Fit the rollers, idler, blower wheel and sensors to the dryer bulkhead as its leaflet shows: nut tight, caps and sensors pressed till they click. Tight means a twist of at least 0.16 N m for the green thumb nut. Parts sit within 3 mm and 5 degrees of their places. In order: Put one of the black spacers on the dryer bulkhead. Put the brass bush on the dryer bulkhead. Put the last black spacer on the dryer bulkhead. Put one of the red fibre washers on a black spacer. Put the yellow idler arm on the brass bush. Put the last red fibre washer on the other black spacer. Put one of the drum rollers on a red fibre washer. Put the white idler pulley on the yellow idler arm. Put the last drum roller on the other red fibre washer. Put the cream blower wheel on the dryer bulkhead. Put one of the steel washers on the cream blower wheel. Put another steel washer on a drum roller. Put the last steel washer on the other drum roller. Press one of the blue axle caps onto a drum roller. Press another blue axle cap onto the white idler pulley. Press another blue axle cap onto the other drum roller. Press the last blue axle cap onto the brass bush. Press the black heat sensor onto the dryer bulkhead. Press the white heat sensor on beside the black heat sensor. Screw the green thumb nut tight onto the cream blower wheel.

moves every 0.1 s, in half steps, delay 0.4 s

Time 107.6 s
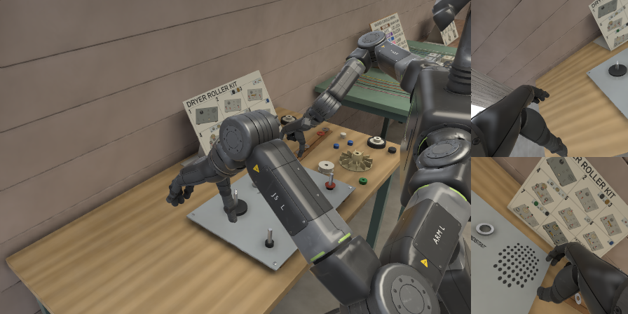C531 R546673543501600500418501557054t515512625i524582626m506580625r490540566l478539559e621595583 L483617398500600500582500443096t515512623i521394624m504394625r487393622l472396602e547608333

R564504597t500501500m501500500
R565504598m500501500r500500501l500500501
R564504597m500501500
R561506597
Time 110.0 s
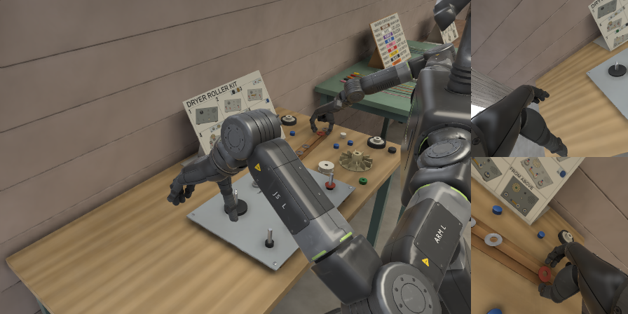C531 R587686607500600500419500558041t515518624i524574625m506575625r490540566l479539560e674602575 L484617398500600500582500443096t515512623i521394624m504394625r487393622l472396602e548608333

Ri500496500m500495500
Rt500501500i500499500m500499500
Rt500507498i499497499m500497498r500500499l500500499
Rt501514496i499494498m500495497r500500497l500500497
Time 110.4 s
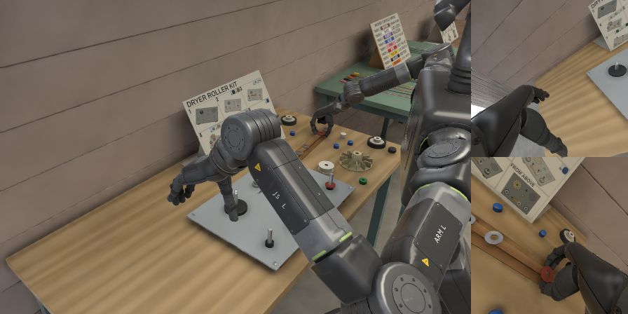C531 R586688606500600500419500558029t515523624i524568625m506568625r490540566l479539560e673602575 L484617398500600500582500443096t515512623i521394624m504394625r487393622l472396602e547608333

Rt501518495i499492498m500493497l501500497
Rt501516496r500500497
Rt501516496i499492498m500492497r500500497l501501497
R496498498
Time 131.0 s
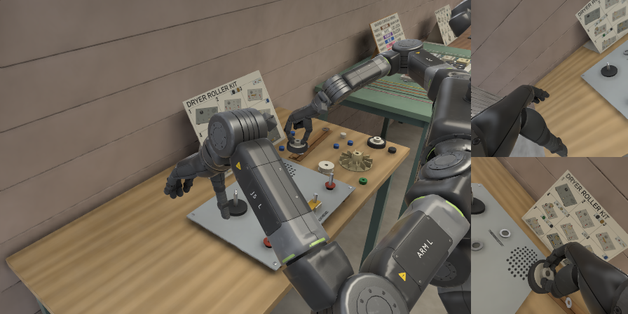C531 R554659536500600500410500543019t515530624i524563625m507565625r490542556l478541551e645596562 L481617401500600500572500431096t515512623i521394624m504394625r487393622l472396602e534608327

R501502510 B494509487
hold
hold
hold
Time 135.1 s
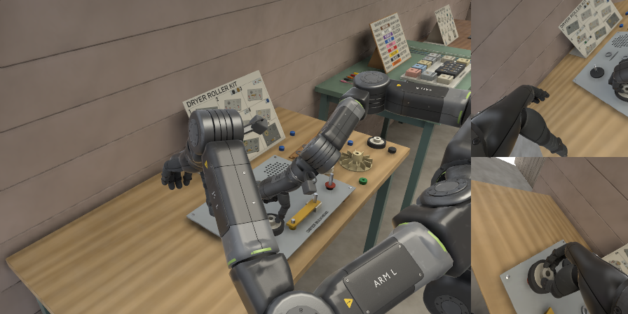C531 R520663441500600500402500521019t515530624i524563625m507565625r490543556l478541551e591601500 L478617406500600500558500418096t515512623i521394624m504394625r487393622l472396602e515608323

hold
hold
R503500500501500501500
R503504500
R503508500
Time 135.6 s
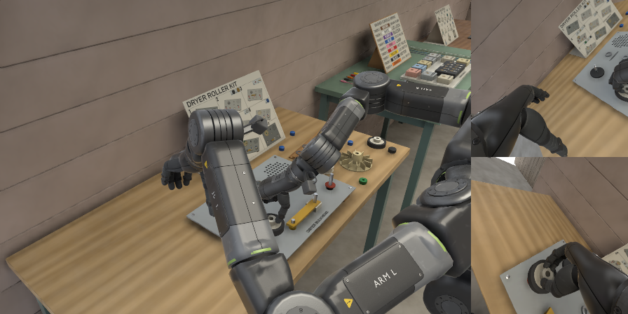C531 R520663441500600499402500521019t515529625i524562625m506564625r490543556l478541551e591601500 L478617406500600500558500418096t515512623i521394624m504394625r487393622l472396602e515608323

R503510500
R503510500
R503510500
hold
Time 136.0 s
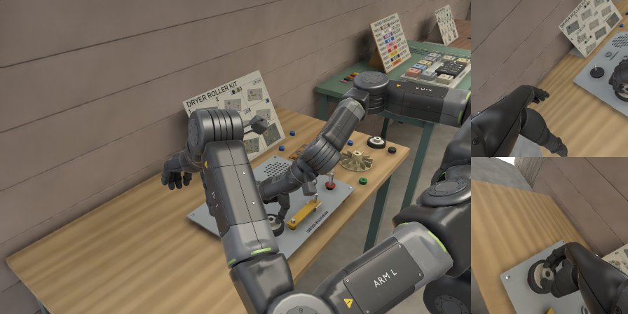C531 R520663441500600500402500521019t515529625i524562625m506564625r490543556l478541551e591601500 L478617406500600500558500418096t515512623i521394624m504394625r487393622l472396602e515608323

hold
hold
hold
hold
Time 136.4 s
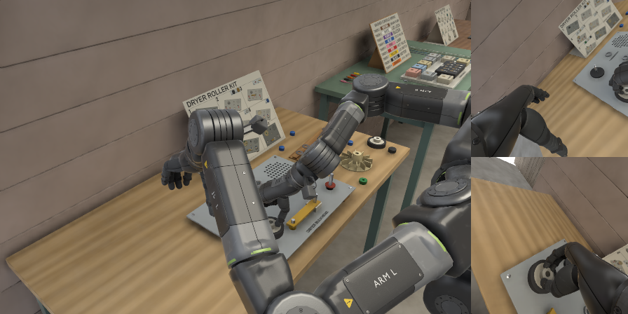C531 R520666441500600500402500521019t515529625i524562625m506564625r490543556l478541551e591602500 L478617406500600500558500418096t515512623i521394624m504394625r487393622l472396602e515608323

hold
hold
R503496500
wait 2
R504504502
R504512502
R504522502
R503528500
R503530500t500517495m500491496e495514491
R503526500
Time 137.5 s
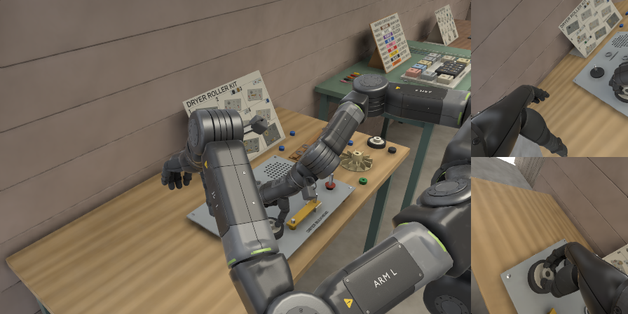C531 R520667441500600500402500521019t515529625i524562625m506564625r490543556l478541551e591603500 L478617406500600500558500418096t515512623i521394624m504394625r487393622l472396602e515608323

R503518500
R503510500t500513496i499495498m500493497
R503504500t500504499i500498499m500497499
R503502500t500499500i500501500m500501500
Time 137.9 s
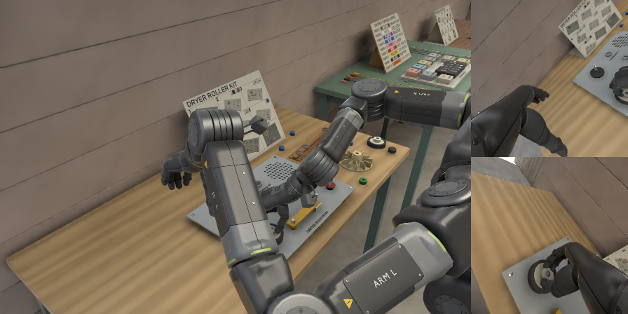C531 R520672441500600500402500521019t515529625i524562625m506564625r490543556l478541551e591606499 L478617406500600500558500418096t515512623i521394624m504394625r487393622l472396602e515608323

Rt500499500i500501500m500501500
Rt500499500i500502500m500502500
Rt500498500i500502500m500502500
Rt500494500i500506500m500505500r500499501l500499501
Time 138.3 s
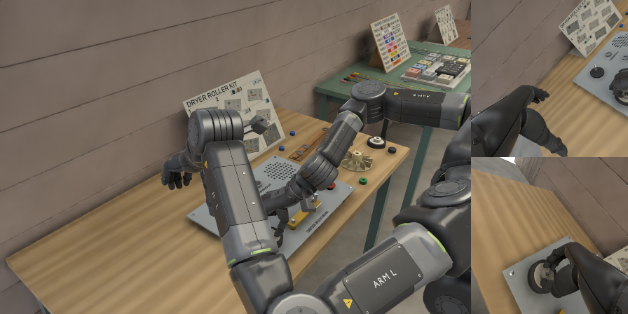C531 R520674441500600500402500521019t515529625i524563625m506565625r490543556l478541551e591607499 L478617406500600500558500418096t515512623i521394624m504394625r487393622l472396602e515608323

Rt500493500i500507501m500507500r500499502l501498503
Ri500506500m500504500r500499505l500498505
Rm500502500r500499504
Rt500501500i500501500m500499500r500499506l500500502
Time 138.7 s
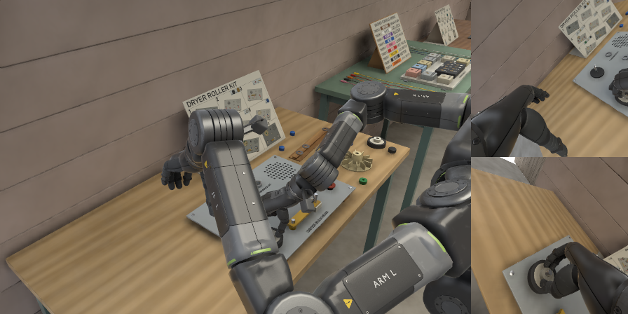C531 R520675441500600500402500521024t515527625i524565625m506567625r490543556l478541551e591607499 L478617406500600500558500418096t515512623i521394624m504394625r487393622l472396602e515608323

R506488503t500496499i500505500m500504500r500499505l501500502
R507472507t500490499i500511500m500510500r500499505
R518456525500502500500t500486500i500514500m500514500r500500502
R531448548t500490500r500500501l500500502
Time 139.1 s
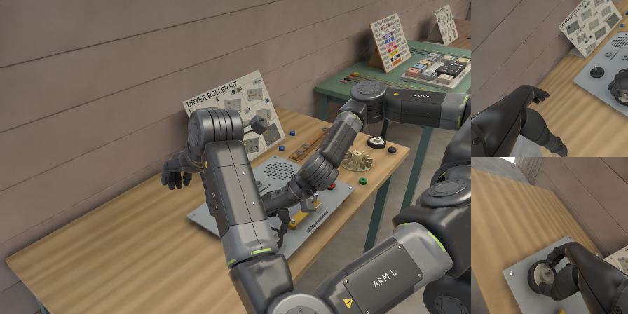C531 R520675441500600500402500521037t515520625i524572625m506573625r490541561l478539556e591607499 L478617406500600500558500418096t515512623i521394624m504394625r487393622l472396602e515608323

R546456575e551466560
R555468591500502500500l500500502e566468570 Le500504500
R561484599e577480570
R564496600501504499500e583488568
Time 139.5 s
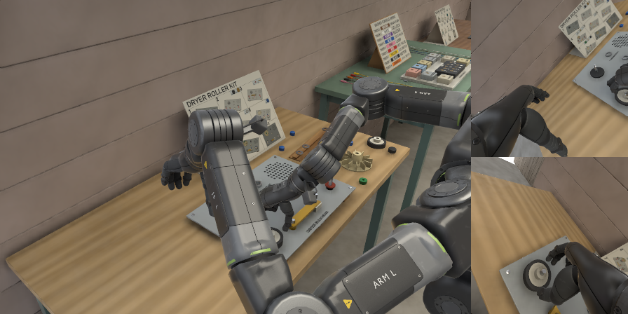C531 R522669444500600500402500521059t515510624i524584625m506584625r490540566l479539557e592605501 L478617406500600500558500418096t515512623i521394624m504394625r487393622l472396602e515608323

R562498601e589490562
R562504601e596496558
R562502601499502499500e602494553
R563504602499504499500e602492544
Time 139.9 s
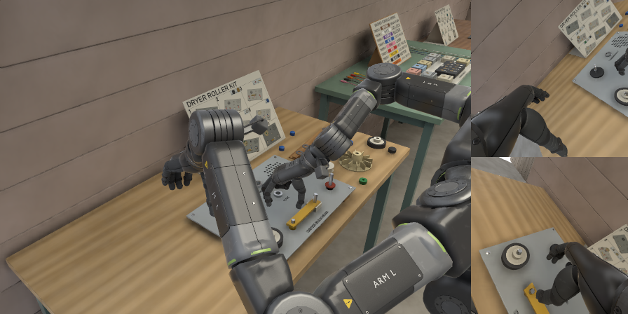C531 R530664459499600500403499522064t515507624i524587625m506587625r490540566l479539560e604600514 L478617406500600500558500418096t515512623i521394624m504394625r487393622l472396602e515608323

R563506602e604494537
R563504602500502500500e604496529
R562504601500502500500e604492523
R562504601500504500500e600490516
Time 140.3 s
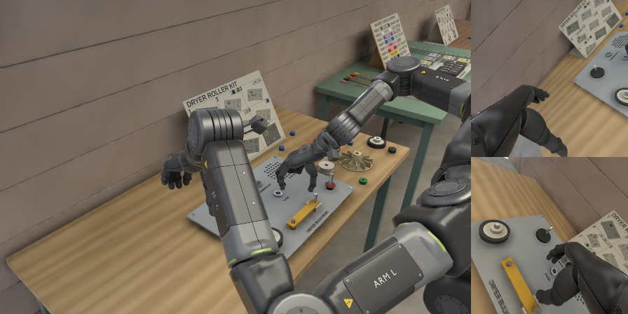C531 R543665481500600500403500524065t515507624i524587625m506587625r490540566l479539560e623598526 L478617406500600500558500418096t515512623i521394624m504394625r487393622l472396602e515608323

R562504601
R563504602
R562506601500502500500
R563508602500504500500
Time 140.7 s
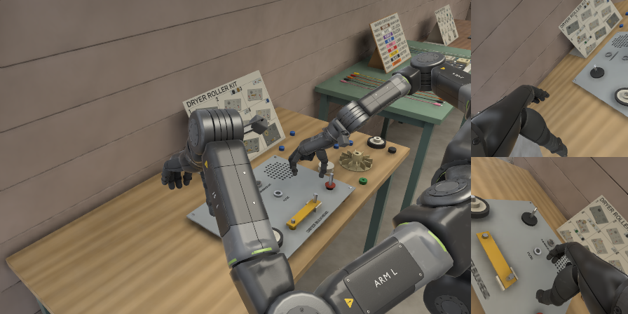C531 R555666501500600500403500526065t515507624i524587625m506587625r490540566l479539560e643597532 L478617406500600500558500418096t515512623i521394624m504394625r487393622l472396602e515608323

R561514599e567496492
R559522598500504500500
R550532585
R542544568
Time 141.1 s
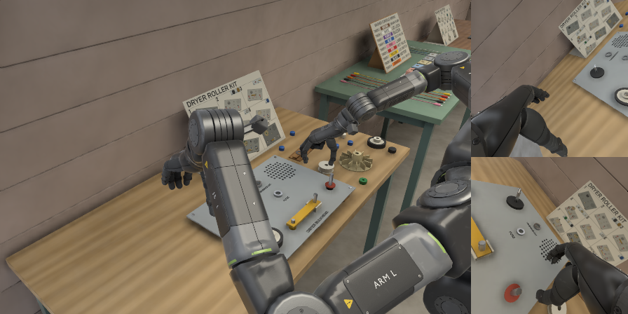C531 R566668520500600500404500528065t515507624i524587625m506587625r490540566l479539560e662597533 L478617406500600500558500418096t515512623i521394624m504394625r487393622l472396602e515609323

R527542543501502499500
R516536523
R507524507
hold
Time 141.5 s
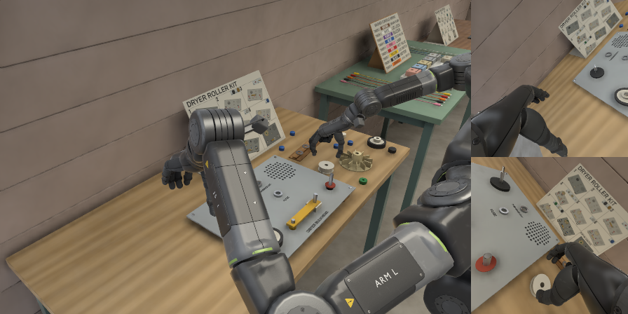C531 R577673538500600500404500530065t515507624i524587625m506587625r490540566l479539560e673597532 L478617406500600500558500418096t515512623i521394624m504394625r487393622l472396602e515608323

hold
hold
hold
hold
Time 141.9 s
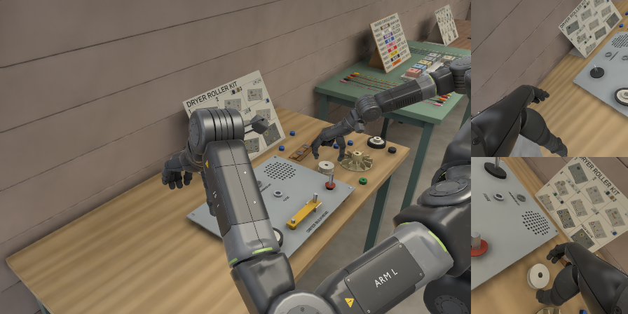C531 R580679543500600500405500530065t515507624i524587625m506587625r490540566l479539560e675599531 L478617406500600500558500418096t515512623i521394624m504394625r487393622l472396602e515609323

R500498500
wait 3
R500510500
R500522497
R501536499499500501500
R501540499t500503500i500497500m500497500
R501536501t500506500i500495500m500495500
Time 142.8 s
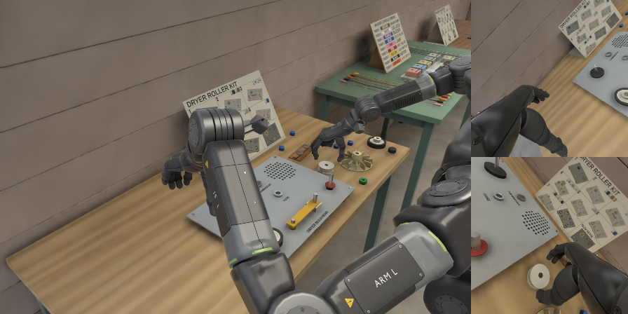C531 R579679543500600500405500530065t515507624i524587625m506587625r490540566l479539560e674600531 L478617406500600500558500418096t515512623i521394624m504394625r487393622l472396602e515609323

R501528499i500495500m500495500
R500514500t500505500i500495500m500495500
Rt500504500i500495500m500495500
Rt500504500i500495500m500495500
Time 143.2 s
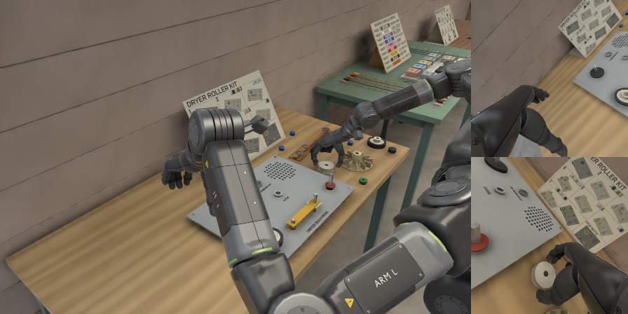C531 R579686542500600500405500530062t515508624i524585625m506585625r490540566l479539560e673602532 L478617406500600500558500418096t515512623i521394624m504394625r487393622l472396602e515609323

R501498499t500504500i500495500m500495500
Rt500502500i500499500m500499500
Rt501509499i499497500m500497499r500500498l500500498
Rt501516498i499494499m500494498r500500497l501500497
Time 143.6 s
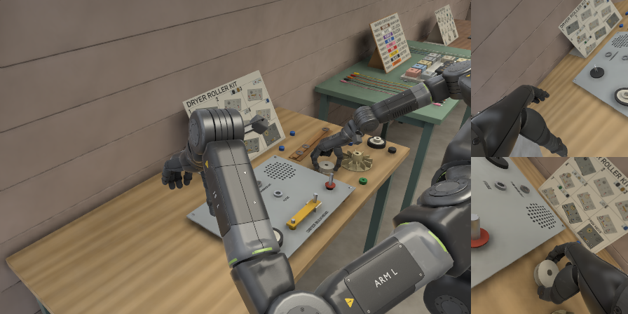C531 R579689542500600500405500530050t515514624i524579625m506579625r490540566l479539560e672604532 L478617406500600500558500418096t515512623i521394624m504394625r487393622l472396602e515609323

Rt501518497i499492499m500492498
Rt501518497i499490499m500490498r500500497l501501497
R503490500r500500497
R503474500l500500498e503484500
R500448500r500500497l500500498
R500420497
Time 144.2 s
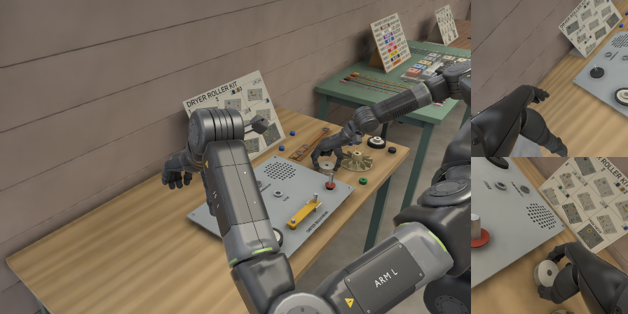C531 R579689542500600500405500530047t515516624i524578625m506578625r490540563l479539557e672604532 L478617406500600500558500418096t515512623i521394624m504394625r487393622l472396602e515609323

R495404483t501518497r500501497l500501498
R487406460
R477424431
R467448410r499501499l500501498e476482506
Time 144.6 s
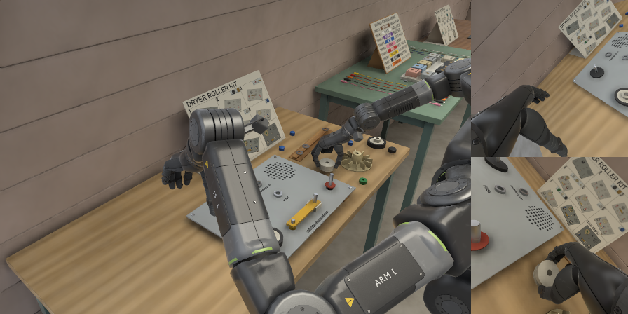C531 R579686542500600500405500530046t515516624i524577626m506577625r490540561l479540555e673601532 L478617406500600500558500418096t515512623i521394624m504394625r487393622l472396602e515608323

R461466394e454486510
R458484388e439490511
R458494388r500501499
R458500386
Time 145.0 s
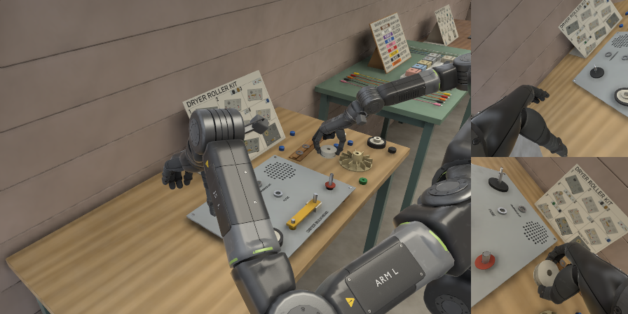C531 R577668536500600500405500530046t515516624i524577626m506577625r491541558l479541552e676596531 L478617406500600500558500418096t515512623i521394624m504394625r487393622l472396602e515608323

R459504387
R459506387
R462508396e400508493
R467510407
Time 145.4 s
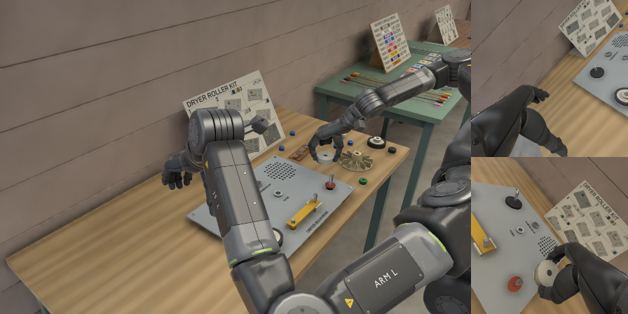C531 R569664515500600500405500530046t515516624i524577626m506577625r490542557l478541551e665595533 L478617406500600500558500418096t515512623i521394624m504394625r487393622l472396602e515609323

R475514430
R484518451
R492514474
hold
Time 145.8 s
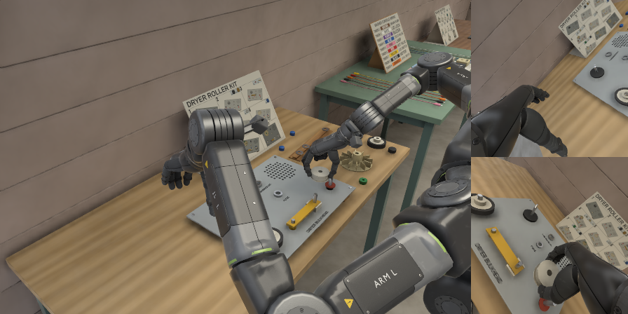C531 R561665493500600500405500530046t515516624i524577626m506577625r490542556l478541551e646597533 L478617406500600500558500418096t515512623i521394624m504394625r487393622l472396602e515609323

hold
hold
hold
hold
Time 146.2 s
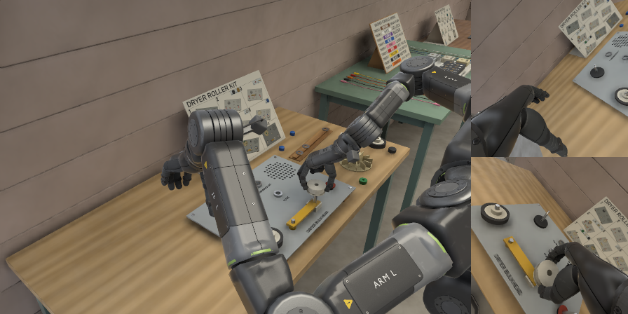C531 R557668483500600500405500530046t515516624i524577626m506577625r490542556l478541551e635600530 L478617406500600500558500418096t515512623i521394624m504394625r487393622l472396602e515609323

hold
hold
R504500502
hold
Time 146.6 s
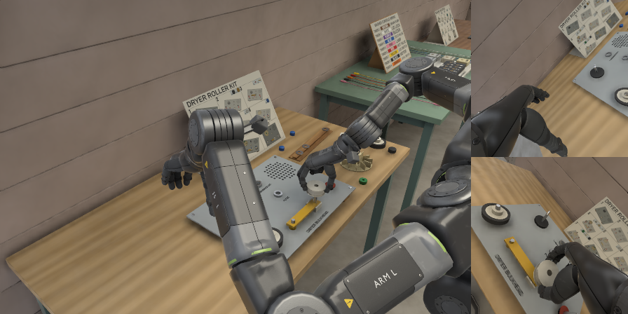C531 R557668482500600500405500530046t515516624i524577626m506577625r490542556l478541551e635600530 L478617406500600500558500418096t515512623i521394624m504394625r487393622l472396602e515609323

hold
hold
hold
hold
hold
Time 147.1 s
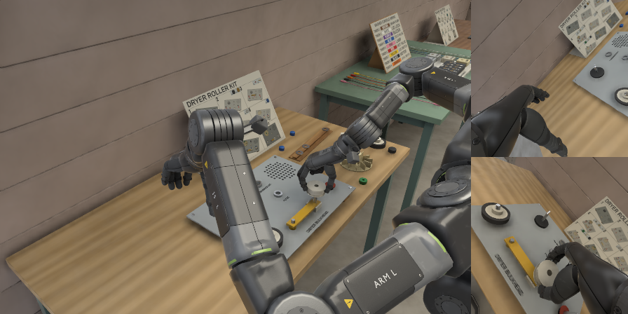C531 R557669482500600500405500530046t515516624i524577626m506577625r490542556l478541551e635600530 L478617406500600500558500418096t515512623i521394624m504394625r487393622l472396602e515609323

R503498500
R504500499
R503502497
R503506497
R503508500
R504508502
R503508503
R503508500
R503508500
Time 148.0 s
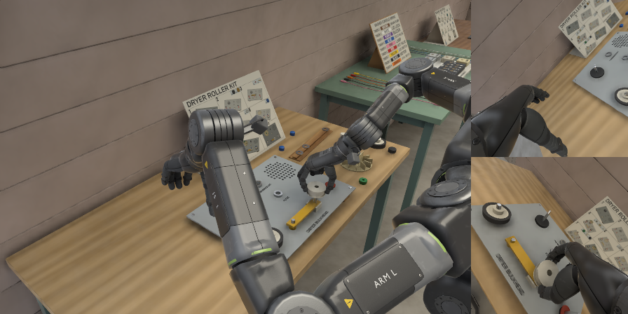C531 R557669482500600500405500530046t515516624i524577626m506577625r490542556l478541551e635601530 L478617406500600500558500418096t515512623i521394624m504394625r487393622l472396602e515609323

hold
hold
hold
R503502500
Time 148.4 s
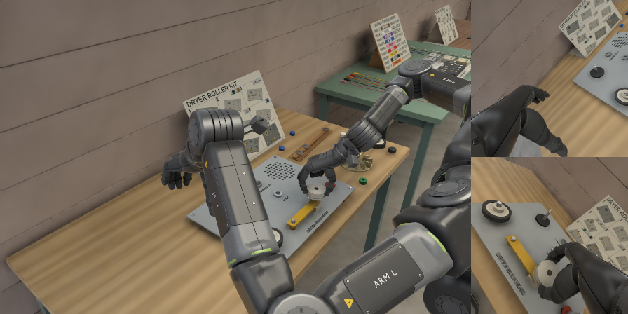C531 R557671482500600500405500530046t515516624i524577626m506577625r490542556l478541551e635602530 L478617406500600500558500418096t515512623i521394624m504394625r487393622l472396602e515609323

R503508500
R503516500
R503520500
R503520500
R501518501
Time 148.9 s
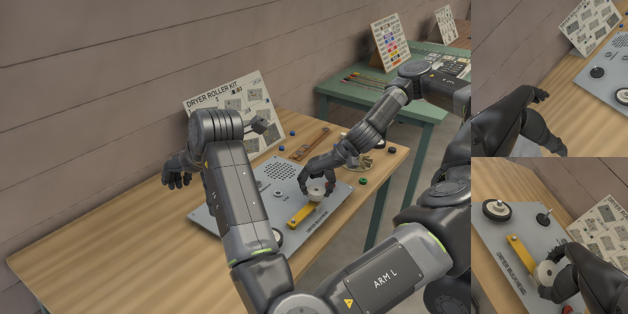C531 R557672482500600500405500530046t515516624i524577626m506577625r490542556l478541551e635603530 L478617406500600500558500418096t515512623i521394624m504394625r487393622l472396602e515609323

R501512501
R503508500t501514499i500493499m500493499
R503504500t500505500i500498500m500498500
R503502500t500499500i500501500m500501500
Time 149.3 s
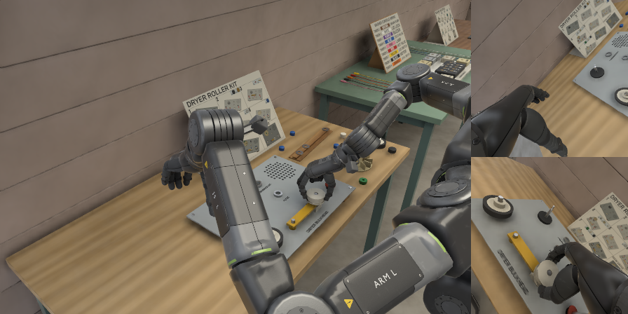C531 R557676482500600500405500530046t515516624i524577626m506577625r490542556l478541551e634606530 L478617406500600500558500418096t515512623i521394624m504394625r487393622l472396602e515609323

Ri499502500m500501500e496496498
Rt500499500i500502500m500502500
Rt500498500i500502500m500502500
Rt500494500i500506500m500506500r500499501l500499501
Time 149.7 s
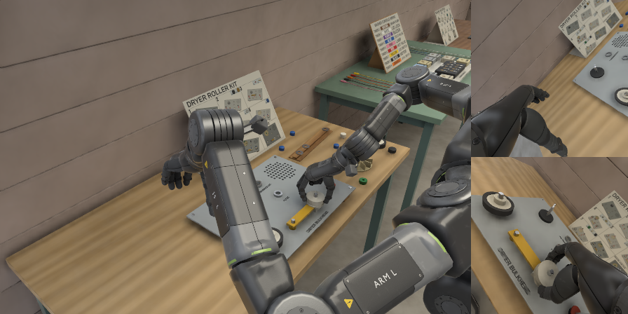C531 R557678482500600500405500530047t515515625i524577626m506577626r490542556l478541551e634607530 L478617406500600500558500418096t515512623i521394624m504394625r487393622l472396602e515609323

Rt500494500i500506500m500506500r500497503l501497503
Rt500496500r500499506l500499504
Rr500499505l500499503
R503490500l500501504
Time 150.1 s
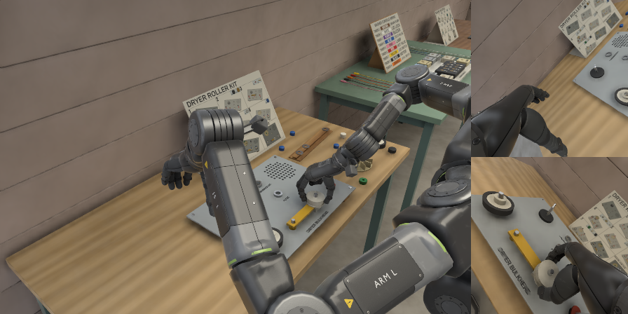C531 R557678482500600500405500530051t515513624i524580626m506579626r490542556l478541551e634607530 L478617406500600500558500418096t515512623i521394624m504394625r487393622l472396602e515608323

R503476500r500500502
R504450504r500500502l500500503
R507426510500502500500r500500502
R522418526500506500500t500505500i500496500m500494500r500500503l501499502e539446512
